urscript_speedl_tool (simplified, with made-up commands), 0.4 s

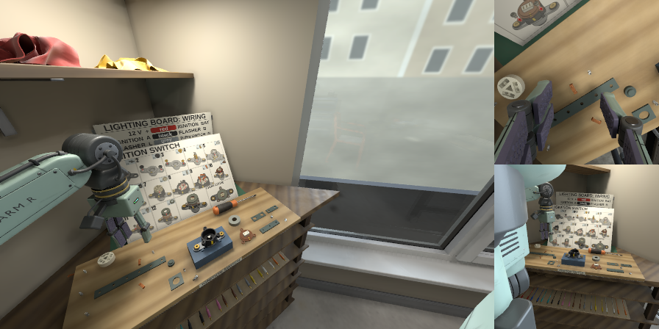R -300 374 301, 1 100 0, 100 -1 0, 50. Base. Camera 483, 0 47 88, 100 0 0

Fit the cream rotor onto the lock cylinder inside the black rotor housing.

speedl(in_tool([-0.028, -0.197, 0.085, 0.00, 0.00, -0.01]), a=5)
rq_move(148)
set_base([0.000, 0.000, 0.000])
